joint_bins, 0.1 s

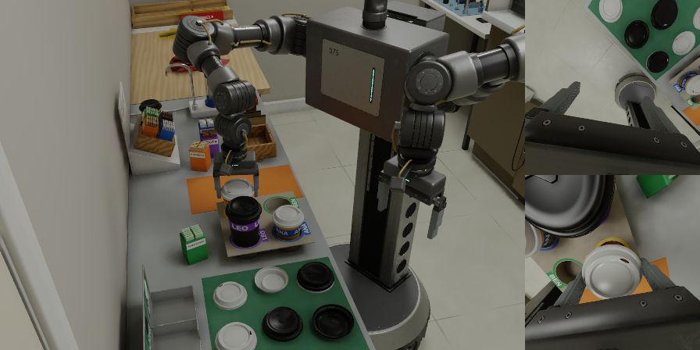R joints 104 9 -112 101 -68 10 -49, 493 -75 112, 0 0 -100, 76 -65 0, 91. L joints -30 132 33 117 -69 29 145, 435 415 283, 0 0 -100, 0 -100 0, 110. Torso joints 715. Base. Camera 1168 841 955, -53 -63 -57, -75 66 -3

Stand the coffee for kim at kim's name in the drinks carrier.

127 128 128 128 128 127 128 205 128 128 128 128 128 128 128 255 128 128 128 128
